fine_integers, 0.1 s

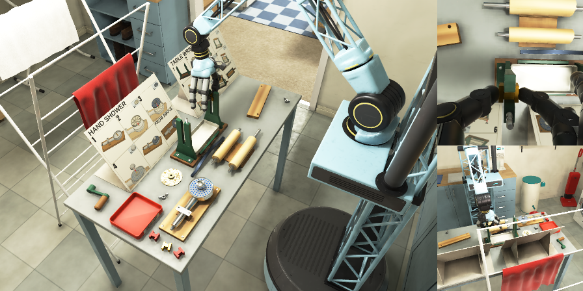R 696 -38 195, -24 4 -97, 5 100 3, 24, tips 0 -27 175, 30 95 176, 0 20 178, -30 95 176. Camera 64 1009 1160, 34 -60 -73, -87 -49 0
69576,-3769,19496,-603,-28987,-504,2412,0,-2700,17528,3034,9499,17633,0,2042,17773,-3034,9479,17590

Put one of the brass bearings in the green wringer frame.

69642,-3749,17743,-617,-27391,-447,931,0,-1763,17238,3034,9489,17641,0,729,17246,-3034,9485,17584
